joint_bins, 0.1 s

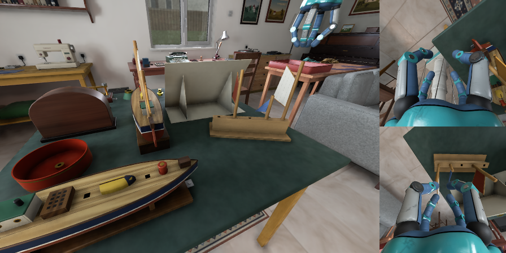R joints 66 93 -59 81 103 -97 -8, 420 -570 328, -4 3 -100, 98 21 -3, 25, tips 0 -19 123, 19 0 123, 0 19 123, -19 0 123. L joints 56 82 -72 132 -103 73 69, 321 330 146, 0 0 -100, 100 8 0, 53, tips 0 33 123, 33 0 123, 0 -34 123, -33 0 123. Torso joints 483. Base. Head -28 32. Camera 155 -42 338, 75 -40 -53, -47 -88 0

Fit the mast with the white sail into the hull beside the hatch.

126 128 127 127 127 130 128 50 128 128 128 128 128 128 128 128 128 128 128 128 128 128 128 128 128 128 128 108 128 128 128 128 128 128 128 128 128 128 128 128 128 128 128 128 128 128
